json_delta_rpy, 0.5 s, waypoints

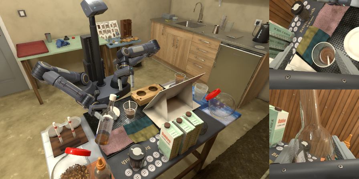R 625 -215 194, 98 17 8, 12 -89 43, 74. L 479 -22 234, 65 -30 -69, -74 -42 -52, 90. Base. Camera 1172 -428 782, -68 46 -58, 56 83 0

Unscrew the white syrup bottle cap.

{"right": {"position": {"x": -72.0, "y": 22.8, "z": -0.4}, "rotation": {"roll": -17.0, "pitch": 0.0, "yaw": 16.1}, "grip": 0.58}, "left": {"position": {"x": -7.1, "y": -21.9, "z": 40.9}, "rotation": {"roll": 20.6, "pitch": -4.9, "yaw": -39.7}, "grip": 0.77}, "base": {"forward": 0.1, "left": 0.1, "turn_left": 0.0}}
